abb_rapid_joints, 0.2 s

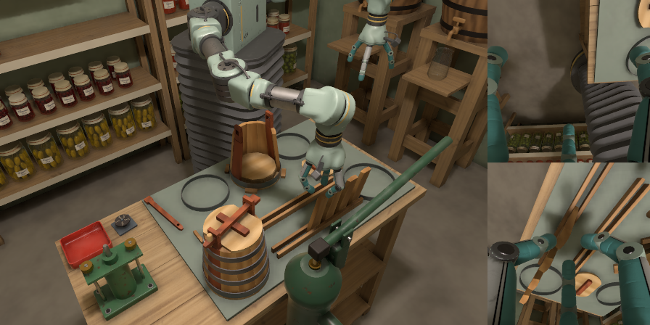R joints 86 50 -78 48 -136 115 -16, 578 -528 197, 1 -1 -100, -90 43 -1, 34, tips 0 -25 147, 21 13 146, -21 12 146. L joints 97 13 -86 79 -125 119 -64, 544 27 276, 0 0 -100, 0 -100 0, 142, tips 0 82 147, 71 -41 147, -71 -41 147. Torso joints 407. Base. Camera 742 -1198 856, -38 66 -65, 88 47 -4
T_ROB_R: MoveAbsJ [85.9,50.4,-78.3,47.9,-136.3,115.1,-15.6], vmax, fine, tool0;
T_ROB_R: g_MoveTo 33.8;
T_ROB_R: Set_thumb [0.0,-25.1,146.6];
T_ROB_R: Set_index [21.5,12.5,146.4];
T_ROB_R: Set_middle [-21.4,12.4,146.3];
T_ROB_L: MoveAbsJ [97.4,13.0,-86.2,78.8,-124.5,119.0,-63.9], vmax, fine, tool0;
T_ROB_L: g_MoveTo 142.1;
T_ROB_L: Set_thumb [0.0,82.0,146.6];
T_ROB_L: Set_index [71.1,-41.0,146.5];
T_ROB_L: Set_middle [-71.1,-41.0,146.5];
Set_torso [407.2];
Set_base [0.0,0.0,0.0];

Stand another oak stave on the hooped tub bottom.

T_ROB_R: MoveAbsJ [85.7,50.3,-78.2,47.7,-136.4,114.8,-15.4], vmax, fine, tool0;
T_ROB_R: g_MoveTo 34.0;
T_ROB_R: Set_thumb [0.0,-25.0,146.6];
T_ROB_R: Set_index [21.5,12.7,146.3];
T_ROB_R: Set_middle [-21.6,12.8,146.3];
T_ROB_L: MoveAbsJ [97.4,12.9,-86.2,78.7,-124.5,119.0,-63.9], vmax, fine, tool0;
